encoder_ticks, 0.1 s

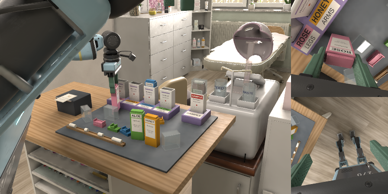R joints 154 -2 -83 55 -57 115 -112, 431 33 506, 0 0 -100, 0 -100 0, 110. L joints -20 78 50 88 81 -96 -29, 331 672 127, 0 0 -100, -31 -95 0, 50. Torso joints 437. Base. Camera 288 -479 534, 14 92 -37, 99 -17 -4
3796,2022,1104,2677,1399,3357,770,110,1824,2937,2621,3047,2970,951,1714,50,437,0,0,2048

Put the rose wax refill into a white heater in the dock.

3796,2022,1104,2677,1399,3357,770,110,1856,2965,2663,3015,2975,878,1753,47,437,0,0,2048
